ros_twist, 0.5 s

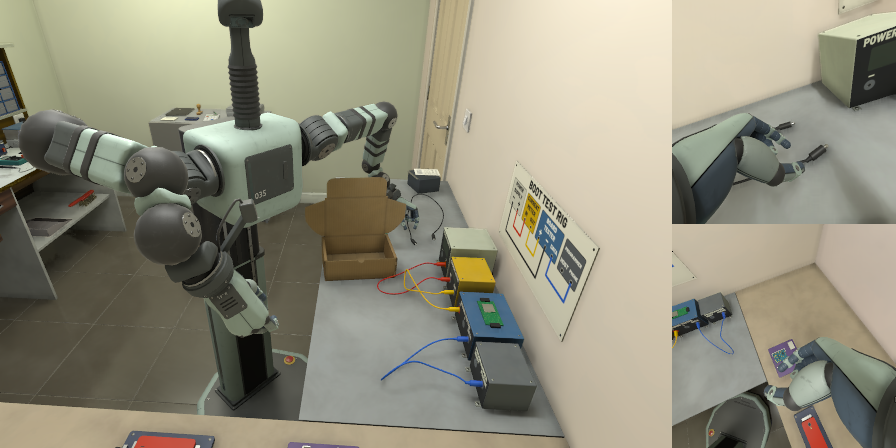R 483 -298 384, -37 65 -67, 81 -14 -57, 13, tips 12 22 104, 12 59 105, 5 36 62, -8 34 56. L 196 576 49, 40 -31 -86, -60 -80 1, 13, tips 13 -21 104, 12 -58 105, 6 -36 62, -8 -34 55. Base. Camera 866 -567 788, -59 64 -49, 73 68 1

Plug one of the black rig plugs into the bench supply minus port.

right_twist: {linear: {x: 0.000, y: 0.000, z: 0.000}, angular: {x: 0.00, y: 0.00, z: 0.00}}
right_gripper: {position: 0.013}
right_thumb: {thumb_x: 0.000, thumb_y: 0.000, thumb_z: 0.000}
right_index: {index_x: 0.000, index_y: 0.000, index_z: 0.000}
right_middle: {middle_x: 0.000, middle_y: 0.000, middle_z: 0.000}
right_ring: {ring_x: 0.000, ring_y: 0.000, ring_z: 0.000}
left_twist: {linear: {x: 0.044, y: -0.031, z: -0.036}, angular: {x: 0.01, y: 0.01, z: 0.11}}
left_gripper: {position: 0.011}
left_thumb: {thumb_x: 0.000, thumb_y: -0.002, thumb_z: 0.000}
left_index: {index_x: 0.000, index_y: 0.004, index_z: 0.000}
left_middle: {middle_x: -0.002, middle_y: -0.002, middle_z: 0.000}
left_ring: {ring_x: 0.000, ring_y: 0.000, ring_z: 0.002}
cmd_vel: {linear: {x: 0.000, y: 0.000}, angular: {z: 0.000}}
